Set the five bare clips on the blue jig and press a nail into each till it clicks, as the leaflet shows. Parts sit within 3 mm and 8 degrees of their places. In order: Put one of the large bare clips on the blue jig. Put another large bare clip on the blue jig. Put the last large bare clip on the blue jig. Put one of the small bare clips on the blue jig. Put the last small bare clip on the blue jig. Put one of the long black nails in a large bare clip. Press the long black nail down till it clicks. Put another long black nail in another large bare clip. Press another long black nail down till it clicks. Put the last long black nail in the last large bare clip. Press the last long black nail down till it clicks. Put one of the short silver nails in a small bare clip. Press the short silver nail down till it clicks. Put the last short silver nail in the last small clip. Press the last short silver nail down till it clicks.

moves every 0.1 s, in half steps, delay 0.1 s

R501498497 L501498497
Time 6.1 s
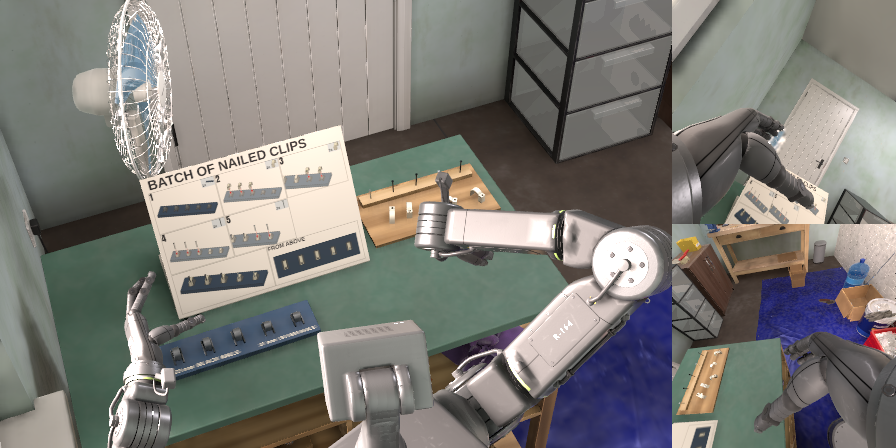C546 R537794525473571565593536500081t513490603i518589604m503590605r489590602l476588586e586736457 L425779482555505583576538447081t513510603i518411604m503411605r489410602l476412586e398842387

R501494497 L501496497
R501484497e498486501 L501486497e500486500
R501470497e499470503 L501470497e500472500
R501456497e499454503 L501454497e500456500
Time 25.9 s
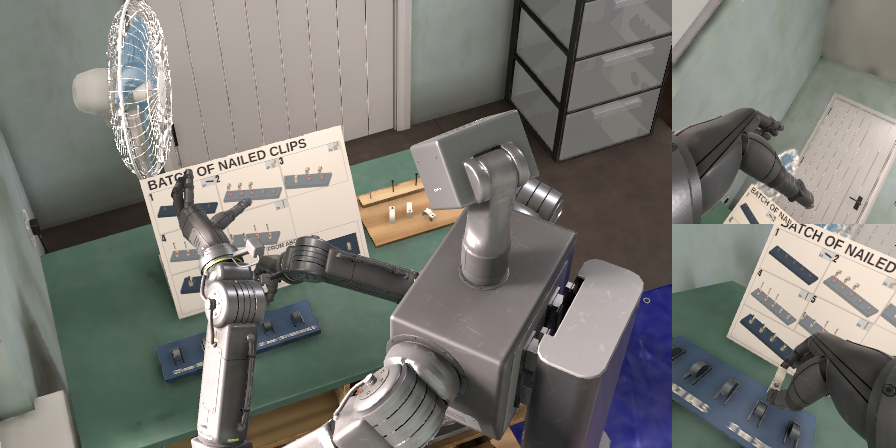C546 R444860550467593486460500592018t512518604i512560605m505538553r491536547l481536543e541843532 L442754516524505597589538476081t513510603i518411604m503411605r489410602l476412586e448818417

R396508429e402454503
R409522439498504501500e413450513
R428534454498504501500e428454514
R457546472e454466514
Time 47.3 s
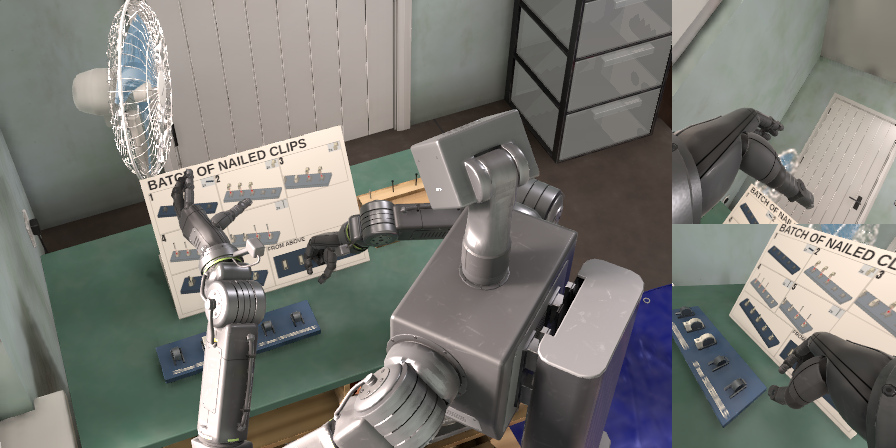C546 R476861565472592472429499570010t513523604i513555605m506536562r491534555l482533550e580825568 L442754516525505597589538475081t513510603i518411604m503411605r489410602l476412586e448818417

R613498571508464493500r500500501
R608498577508464493500
R603496579507464495500
R588496579507468495500
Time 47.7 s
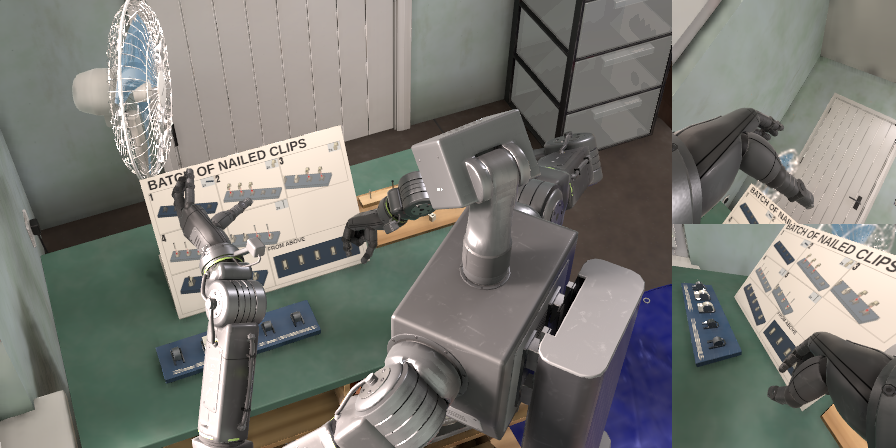C546 R496861577482594471415500552012t513522605i513557606m506536563r491534556l482533550e596800580 L442754516525505597589538475081t513510603i518411604m503411605r489410602l476412586e448818417

R574496578507474497500
R562496581507476497500
R552496591507476497500
R539496603507474497500
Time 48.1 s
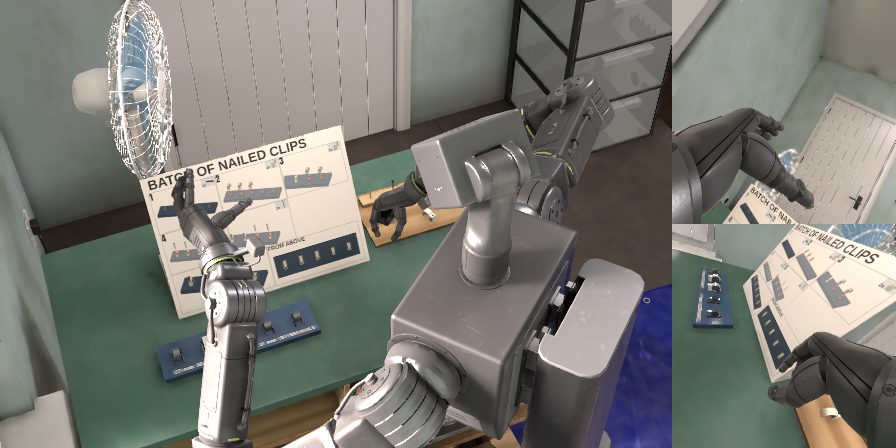C546 R510861591489596472407500536013t513522605i513557606m506536563r491534556l482533550e596776586 L442755516524505597589538475081t513510603i518411604m503411605r489410602l476412586e448818417

R520496615508470499500
R504502623509468501500
R494520619508470499500
R489540606508474499500
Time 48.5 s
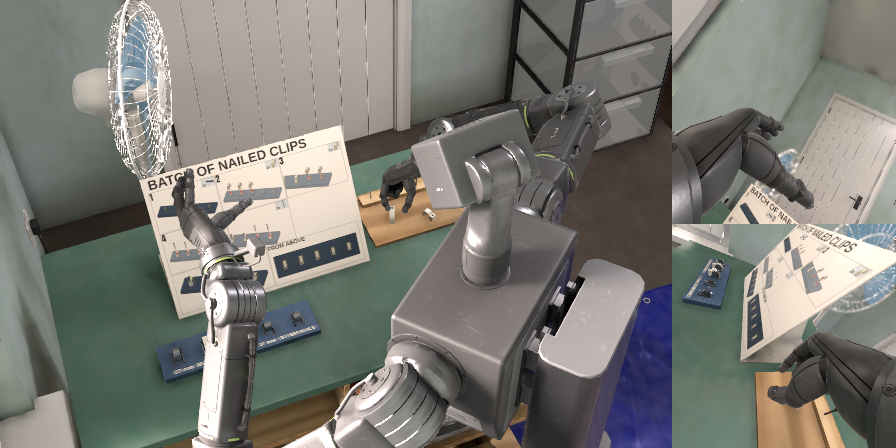C546 R515861612495597476402500520012t513522605i513557606m506536563r491534556l482533550e596784585 L442754516524505597589538475081t513510603i518411604m503411605r489410602l476412586e448818417

R488560567506478498500
R489570532506482498500
R495566509506488498500
R499554498
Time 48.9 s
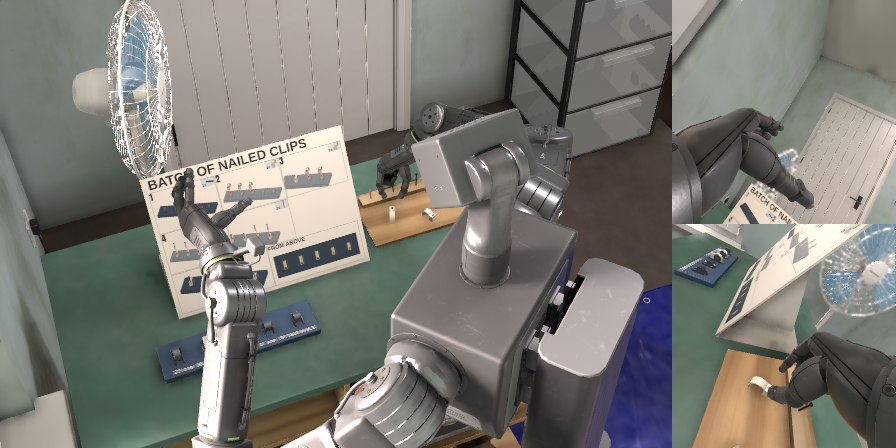C546 R513870627498597477400499505012t513522605i513557606m506536563r491534556l482533550e582804583 L442755516524505597589538475081t513510603i518411604m503411605r489410602l476412586e448817417

R501538497
R500526496
hold
R501504497
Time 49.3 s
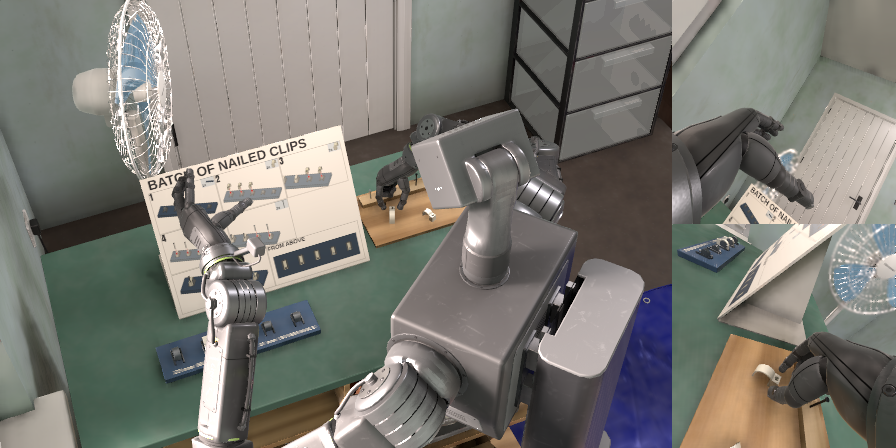C546 R513878627499598479400499503012t513522605i513557606m506536563r491534556l482533550e577809582 L442754516524505597589538475081t513510603i518411604m503411605r489410602l476412586e448818417

hold
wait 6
R500496496
hold
hold
